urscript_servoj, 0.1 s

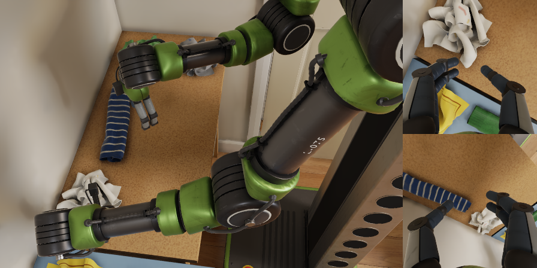R joints -34 7 95 -40 -95 -102, 479 -37 926, 0 0 -100, -64 77 0, 60, tips 0 -39 145, 12 37 147, -12 38 146. L joints 13 14 66 26 -111 2, 524 220 827, 25 -35 -90, -92 -38 -11, 40, tips 0 29 146, 12 -28 147, -12 -28 147. Torso joints 744. Base. Camera 223 535 1697, 10 -56 -82, -99 -14 -3
servoj([-0.5937, 0.1177, 1.6569, -0.6971, -1.6651, -1.7766]) # right
rq_move(134) # right
set_thumb([0.000, -0.039, 0.145]) # right
set_index([0.012, 0.037, 0.147]) # right
set_middle([-0.012, 0.038, 0.146]) # right
servoj([0.2260, 0.2530, 1.1477, 0.4573, -1.9401, 0.0379]) # left
rq_move(175) # left
set_thumb([0.000, 0.029, 0.146]) # left
set_index([0.012, -0.028, 0.147]) # left
set_middle([-0.012, -0.028, 0.147]) # left
set_torso([0.744])
set_base([0.000, 0.000, 0.0000])

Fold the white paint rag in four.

set_index([0.012, 0.038, 0.147]) # right
servoj([0.2283, 0.2577, 1.1314, 0.4783, -1.9374, 0.0680]) # left
rq_move(174) # left
set_base([0.000, 0.000, -0.0001])
